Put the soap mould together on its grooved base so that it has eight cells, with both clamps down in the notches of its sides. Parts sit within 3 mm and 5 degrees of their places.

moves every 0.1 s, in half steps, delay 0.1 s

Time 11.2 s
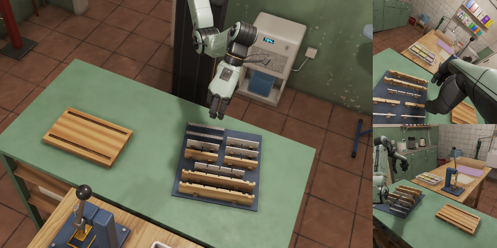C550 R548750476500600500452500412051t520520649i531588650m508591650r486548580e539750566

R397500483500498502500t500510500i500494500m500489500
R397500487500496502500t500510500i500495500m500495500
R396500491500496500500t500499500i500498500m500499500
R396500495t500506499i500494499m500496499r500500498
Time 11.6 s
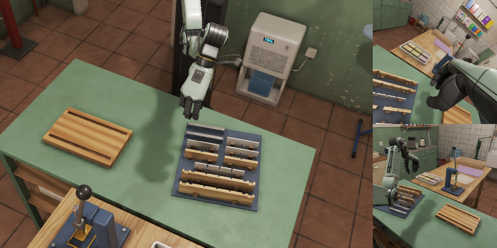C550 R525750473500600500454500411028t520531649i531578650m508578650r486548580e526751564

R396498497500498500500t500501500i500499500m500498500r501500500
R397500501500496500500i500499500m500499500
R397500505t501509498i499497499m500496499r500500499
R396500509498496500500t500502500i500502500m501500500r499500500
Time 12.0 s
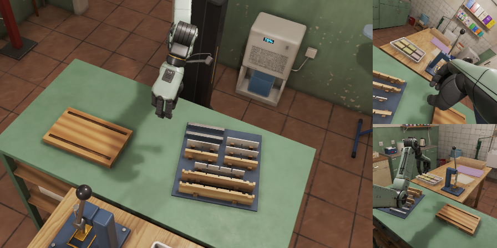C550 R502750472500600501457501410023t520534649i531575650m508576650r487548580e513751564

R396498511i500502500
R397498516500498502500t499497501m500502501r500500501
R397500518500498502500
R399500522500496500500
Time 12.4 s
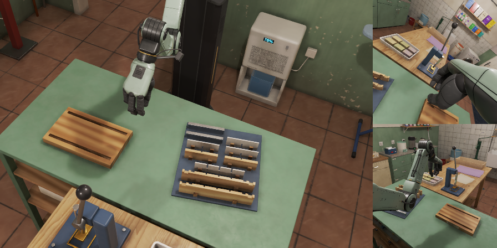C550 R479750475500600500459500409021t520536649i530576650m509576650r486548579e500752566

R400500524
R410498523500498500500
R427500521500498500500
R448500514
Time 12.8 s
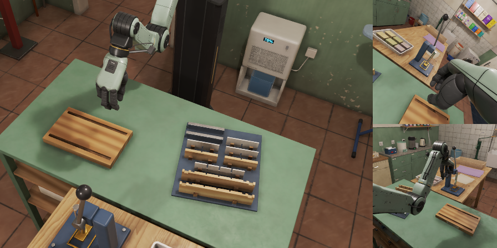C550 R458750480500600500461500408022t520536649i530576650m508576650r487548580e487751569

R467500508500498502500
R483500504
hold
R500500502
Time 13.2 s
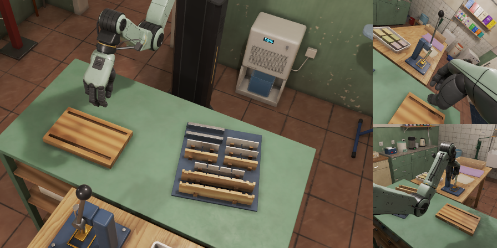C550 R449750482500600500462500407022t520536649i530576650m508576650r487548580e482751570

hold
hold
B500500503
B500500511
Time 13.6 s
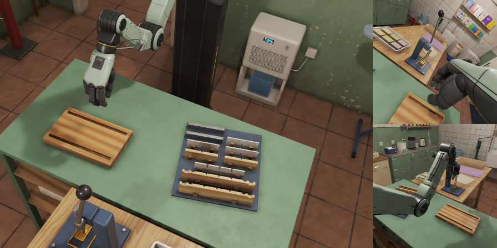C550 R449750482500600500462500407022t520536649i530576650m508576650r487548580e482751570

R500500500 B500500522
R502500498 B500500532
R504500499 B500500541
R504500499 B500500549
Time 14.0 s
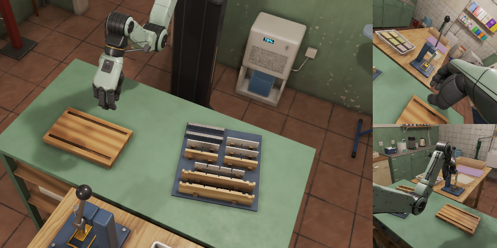C550 R460750478500600500468500405022t520536649i530576650m508576650r487548580e488751568

B500500555
R502500500 B500500559
B500500562
B500500562
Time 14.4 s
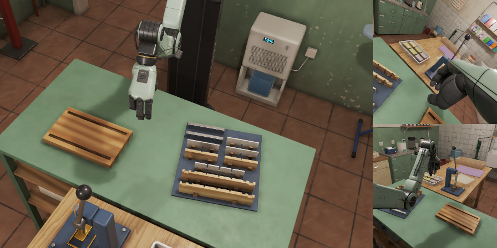C550 R491750470500600500484500401022t520536649i530576650m508576650r487548580e503751563

B500500561
B500500558
B500500552
B500500545
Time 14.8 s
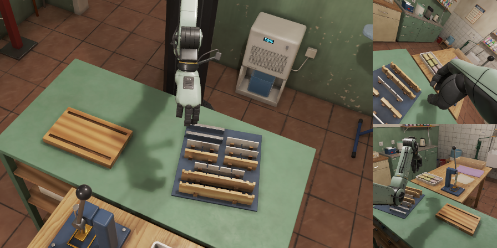C550 R527750467500600500503500400022t520536649i530576650m508576650r487548580e522751560

B500500537
B500500528
R496500500 B500500518
R494500499 B501500507
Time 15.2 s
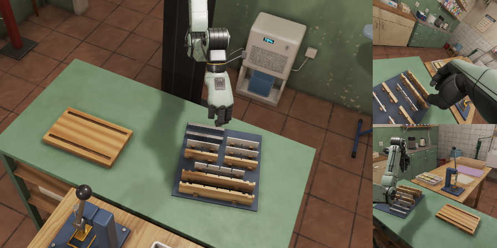C550 R550750468499600500514500401022t520536649i530576650m508576650r487548580e533751561

B508500501
B518500499
B523500499
B518500500
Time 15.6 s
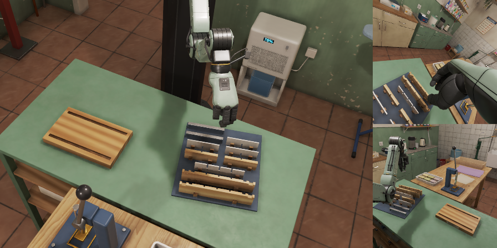C550 R551749466500600499516499401022t520536649i530576650m508576650r487548580e534751557

hold
hold
hold
R499494506
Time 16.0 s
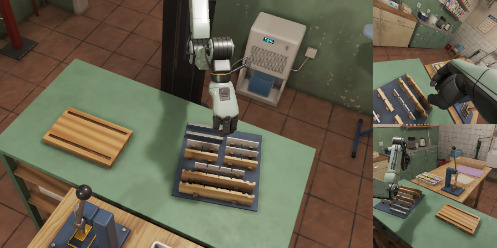C550 R551751459500600500516500401022t520536649i530576650m508576650r487548580e534751552

hold
hold
hold
hold
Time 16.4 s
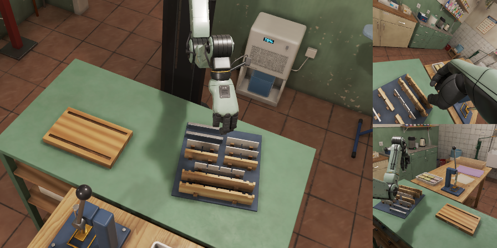C550 R551751460500600500516500401022t520536649i530576650m508576650r487548580e534751553

hold
hold
R502518486500504500500
R503536474500508500500
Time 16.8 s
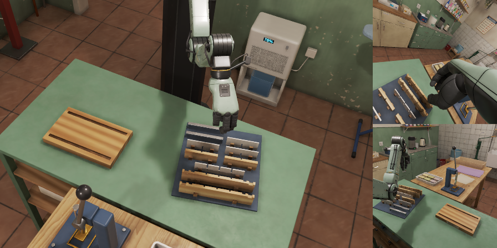C550 R551750461500600500516500401022t520536649i530576650m508576650r487548580e534751553

R505554460500514500500
R506568450500518500500
R507578442500522500500
R508584438498522500500
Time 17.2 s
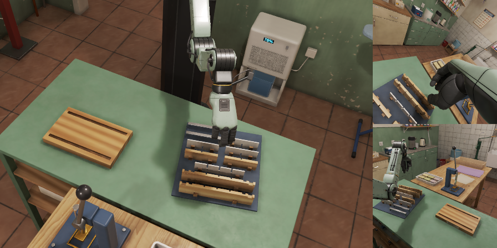C550 R552761452500600501506501400022t520535649i530577650m508576650r487548580e536751553

R507586442496520500500
R506588448496518500500
R505592456496516500500
R504596466496514500500
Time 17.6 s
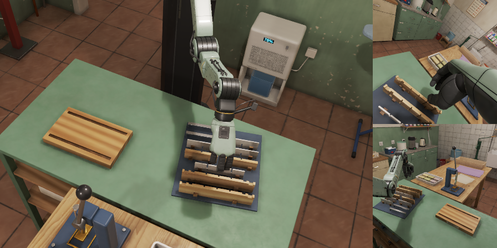C550 R553780440500600501491502400022t520535649i530577650m508576650r487548580e538748551

R503590476496510500500
R504578484
R501556492498502502500
R500536498
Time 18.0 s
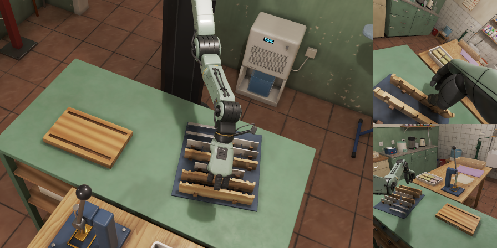C550 R554800434500600501484501401022t520535649i530577650m508576650r487548580e539745549

R500520500
R500512500
hold
hold
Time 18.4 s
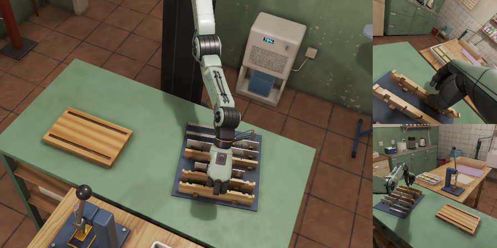C550 R554806434500600500483500401022t520535649i530577650m508576650r487548580e540745549

hold
R502516502
R504534502498500498500
R504542502
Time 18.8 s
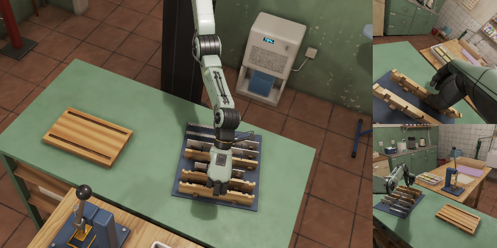C550 R554808434500600500483500401022t520535649i530577650m508576650r487548580e540745549

R502540502
R500528500
R500516500
hold
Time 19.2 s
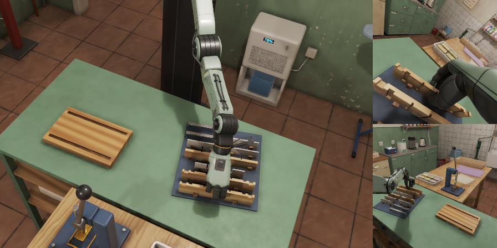C550 R555816434501600500483500401022t520535649i530577650m508576650r487548580e540744548

hold
R500500500t500502500i500499500m500498500
Rt500505500i500496500m500494500
Rt500505500
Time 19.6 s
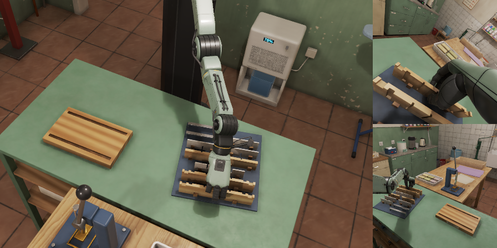C550 R555816434501600500483500401020t520536649i530576650m508576650r487548580e540744548

Rt500505500i500495500m500494500
Rt500504500i500495500m500495500
Rt500504500i500495500
Rt500502500i500499500m500498499
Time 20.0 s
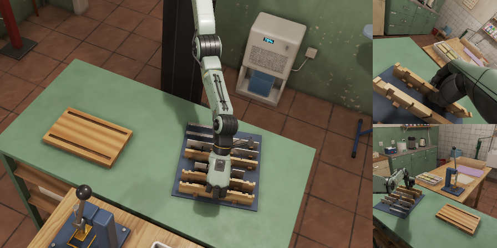C550 R555816434501600499483500401010t520541649i531570650m508570651r487548580e540744548

Rt500507498i500499499m500496498r500500498
R500500500t501511496i499497498m500494497r500500496
R500496500t501513495i499495498m500493496
R500488500t501513496i499494498m499492496r500500496
R500478500r500500497
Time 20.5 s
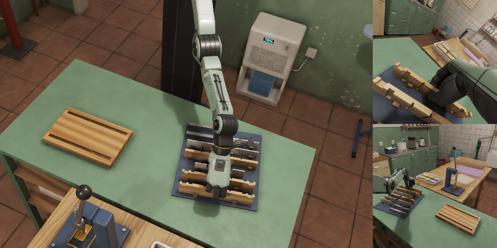C550 R555816434501600500483500401008t520543648i530570649m509569650r487548576e540744548

R500466500r500500497
R500450502r500501497
R500442502
R500444500r500501497
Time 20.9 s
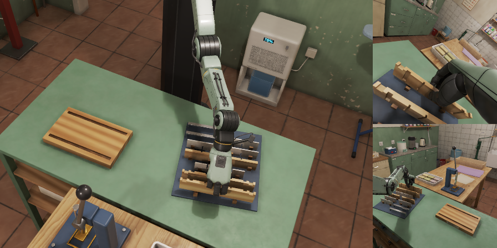C550 R555809434501600499483499401007t520543648i531569649m508569650r487549573e539746550

R500452500
R500464500r500501497
R500478500
hold
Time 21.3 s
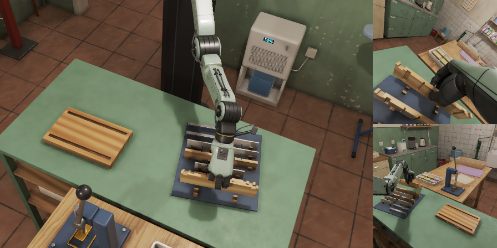C550 R555799434501600499483499401007t520543648i531569649m508569650r487550570e539746550

Rr500501499
hold
hold
R483498510500496500500
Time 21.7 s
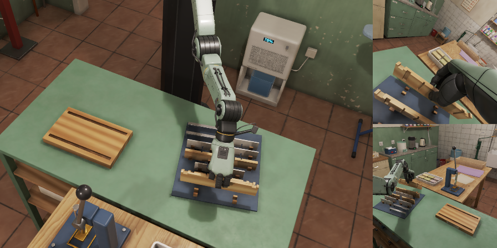C550 R555797434501600499483500401007t520543648i531569649m508569650r487551568e540746549

R463498520500492500500
R440500533500490500500
R422498543500486500500
R414500548502482500500
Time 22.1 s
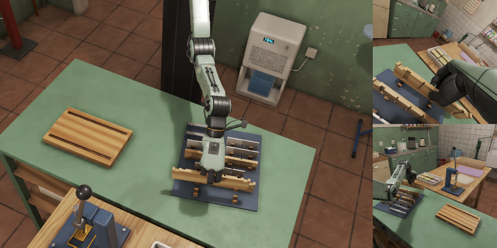C550 R545797439500600499489499401007t520543648i531569649m508569650r487551568e535752554

R411500550502482500500
R409500551502482500500
R407500551502480498500
R407500549502480498500
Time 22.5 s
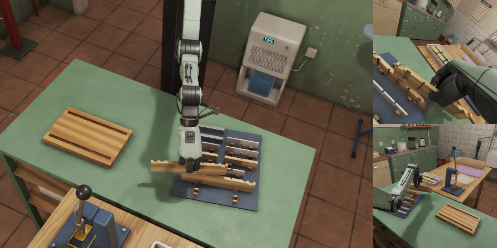C550 R526797451500600499503499400007t520543648i531569649m508569650r487551568e524762563

R407500551502482500500
R407500551500482500500
R407500551500482500500
R409500551502482500500
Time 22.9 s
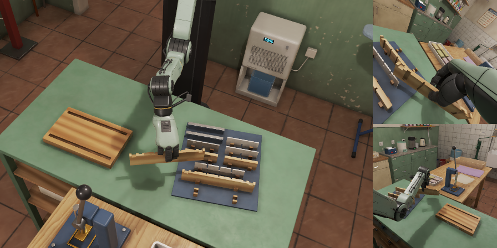C550 R505797462501600499518499402007t520543648i531569649m508569650r487551568e513767570

R409500549502480500500
R407500549502480500500
R407502551502482498500
R407500551502482498500
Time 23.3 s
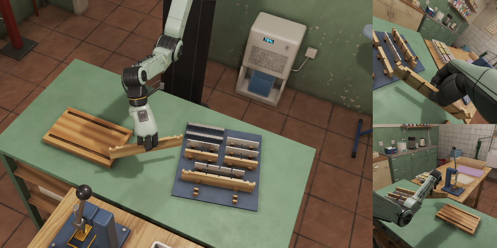C550 R485797473501600499532499405007t520543648i531569649m508569650r487551568e503769575

R409500549502482500500
R409500549502482500500
R409502551502482500500
R409500549500482500500
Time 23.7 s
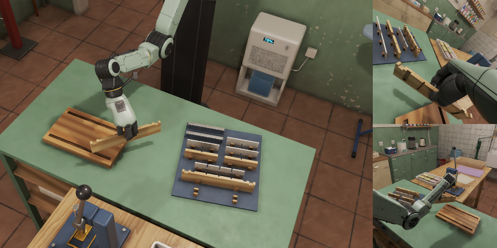C550 R465798485501600500545499411007t520543648i531569649m508569650r487551568e492767578

R409500549500482500500
R409498549502482500500
R409500551502482500500
R409502549502482500500
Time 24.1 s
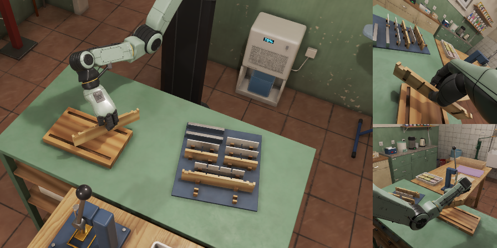C550 R445798496501600500557499418007t520543648i531569649m508569650r487551568e480762580

R416510546500482500500
R439532535500488502500
R467552520502494502500
R489552507
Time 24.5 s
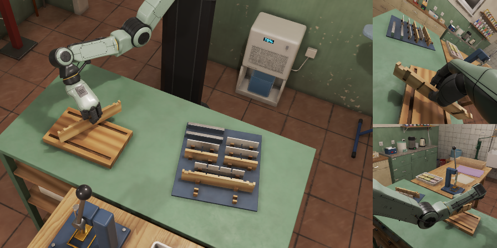C550 R429804505501600500566499425007t520543648i531569649m508569650r487551568e469755581

R498536500
R500520500
R500508500t500509497i499496499m500494498
Rt500503499i500499500m500498499
